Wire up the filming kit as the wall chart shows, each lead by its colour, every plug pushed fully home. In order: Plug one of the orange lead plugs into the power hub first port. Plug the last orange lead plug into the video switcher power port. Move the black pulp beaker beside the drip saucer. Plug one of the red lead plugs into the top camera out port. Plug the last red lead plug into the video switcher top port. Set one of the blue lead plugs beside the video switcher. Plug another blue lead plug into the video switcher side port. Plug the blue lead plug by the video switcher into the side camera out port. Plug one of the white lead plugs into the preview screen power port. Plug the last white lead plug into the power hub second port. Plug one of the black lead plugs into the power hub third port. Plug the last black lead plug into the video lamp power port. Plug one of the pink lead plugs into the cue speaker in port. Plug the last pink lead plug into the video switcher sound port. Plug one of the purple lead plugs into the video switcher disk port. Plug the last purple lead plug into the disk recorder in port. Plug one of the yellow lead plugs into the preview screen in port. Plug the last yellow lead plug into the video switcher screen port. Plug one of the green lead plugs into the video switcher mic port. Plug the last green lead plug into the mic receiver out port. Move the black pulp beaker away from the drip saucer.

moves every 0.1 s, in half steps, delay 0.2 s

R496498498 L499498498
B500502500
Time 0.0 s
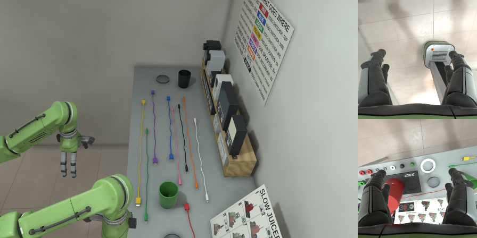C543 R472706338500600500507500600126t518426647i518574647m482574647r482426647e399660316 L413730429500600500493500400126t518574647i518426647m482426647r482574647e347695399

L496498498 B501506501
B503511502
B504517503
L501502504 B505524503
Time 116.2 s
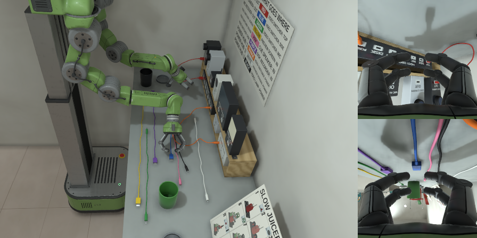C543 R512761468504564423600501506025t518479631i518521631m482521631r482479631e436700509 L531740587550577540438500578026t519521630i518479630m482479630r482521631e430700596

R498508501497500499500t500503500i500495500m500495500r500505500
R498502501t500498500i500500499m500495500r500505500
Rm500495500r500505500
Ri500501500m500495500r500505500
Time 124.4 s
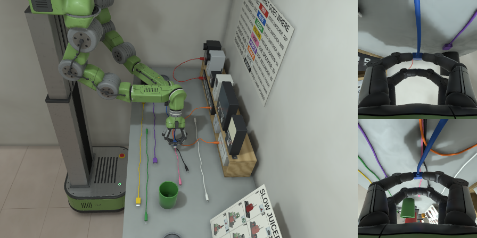C543 R516754482505592461599500514014t518487630i518517631m482504631r482495631e435693507 L502752585506564577400501507014t519515630i518484630m482494629r482505630e439693583

R525466594498484501500 L524498539503538501500t499484489i500525483m500522483r500478482
R525464594499484498500 L538500542502538499500
R524464595499486498500 L547500543502538499500t501484490
R521464595499486498500 L551500543503538498500
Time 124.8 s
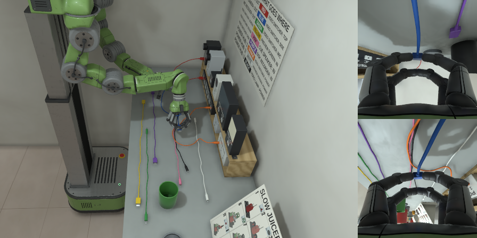C543 R521747503510591460597501525014t518487630i518517631m482504631r482495631e440690512 L502750593525565572406500533014t518515630i518484630m482495629r482505629e426699593

R522464596499484498500 L557502544503538498500
R524464595499484498500 L561502543501538497500
R524462595498486501500 L565504543501540497500
R523464593498486501500 L568504543502540496500
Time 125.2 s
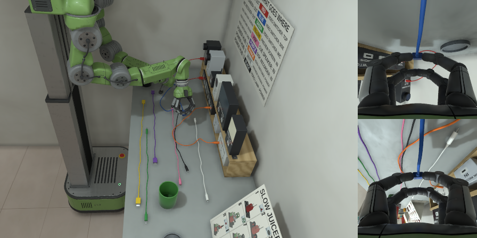C543 R527739523515590460593500536014t518487630i518517631m482504631r482495631e446686519 L515750601544564563418500557014t519515630i518484630m482495629r482505629e420702599

R523464593499484498500e534480547 L570506542502538496500e494502509
R523464593499484498500 L569504540502538496500e507500510
R523462593501484497500 L566504540502540496500e511500509
R523462593499484498500 L563504539501540497500e515500511
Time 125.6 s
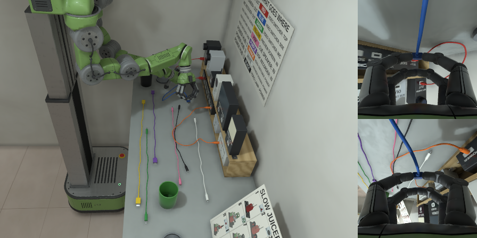C543 R532732543520589460589501546014t518487630i518517631m482504631r482495631e454680529 L530751610560563549436500577014t519515630i518484630m482495629r482505629e419703602

R520466590499486498500 L558502538501538497500e520500511
R520466586499486498500 L553502534499538496500
R518470572501488497500 L543502531499538496500
R512476557501490497500 L526500524501538494500
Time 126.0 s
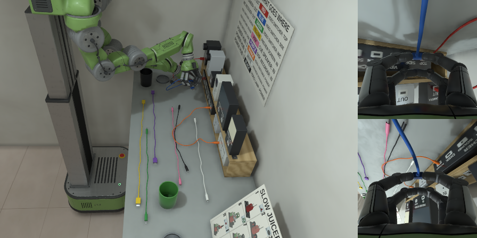C543 R538724563525589461583501555014t518487630i518517631m482504631r482495631e461673541 L544752618572562532460500592014t519515630i518484630m482495629r482505629e422703604

R506484537502492499500 L485500506501532494500
R502488521 L452502487500524493500
R500492507502498499500 L472514480500514493500
R497496499 L511526485501508494500
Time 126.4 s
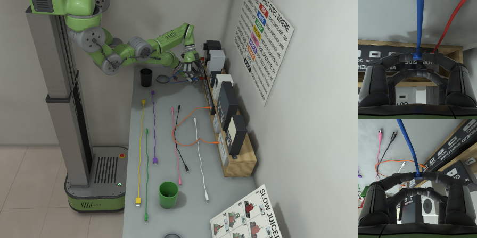C543 R541720577528588462579501561014t518487630i518517631m482504631r482495631e465667549 L549753623580559512485500599014t519515630i518484630m482495629r482505629e423702607

L529526492t499486491i501523485m500520485r500480485
L525518498t499485490i501524484m500521484r500479483
Li501525483m500522483r500478482
Lt500486492i500522488m500519488r500480487
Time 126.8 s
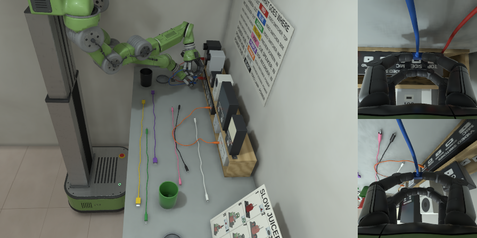C543 R541719578529588463578500562014t518487630i518517631m482504631r482495631e465666550 L549757620582556506492500600014t519515630i518484630m482495629r482505629e424704607

Lt500489495i500516492m500514492r500486492
L496496498t500491496i500514494m500512494r500488494
Li500514493r500488493
hold
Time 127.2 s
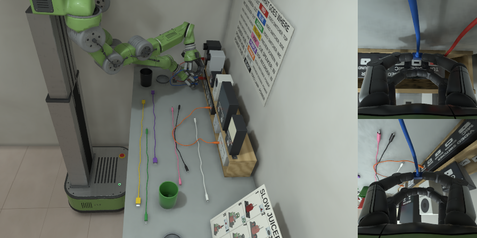C543 R542719578529588463578500562014t518487630i518517631m482504631r482495631e465666550 L550758620582556506492500600014t518515630i518484630m482495630r482505630e424704607

hold
hold
hold
R497498495 L498496497
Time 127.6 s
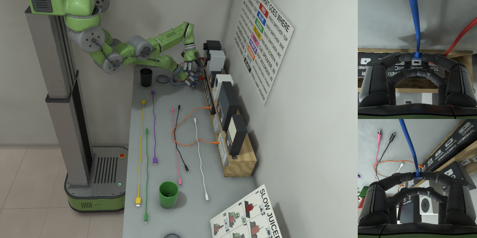C543 R542719578529588463578500562014t518487630i518517631m482504631r482495631e465666550 L550758620582556506492500600014t518515631i518484631m482495630r482505630e424704607

L499498496
L499498496
hold
R498498497
